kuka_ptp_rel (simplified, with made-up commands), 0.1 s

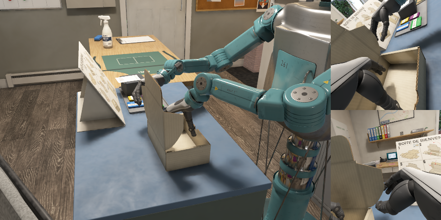R joints 38 34 -33 86 57 -30 44, 630 -166 972, 28 76 -58, 96 -21 19, 30, tips 15 24 124, 21 69 126, 4 69 125. L joints 73 17 -81 83 51 -57 30, 548 -12 921, -1 1 -100, -78 63 1, 96, tips 15 12 123, 21 -106 124, 4 -106 125. Torso joints 341. Base. Camera 808 801 1430, -23 -86 -45, -97 26 0

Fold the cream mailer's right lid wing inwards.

R: PTP_REL {A1 -0.10, A2 -0.20, A3 0.07, A4 0.17, A5 -0.50, A6 -0.12, A7 0.36}
R: GRIP(29.9)
L: PTP_REL {A1 -1.25, A2 -0.41, A3 -0.33, A4 -1.56, A5 -0.56, A6 1.64, A7 -0.79}
L: GRIP(95.5)
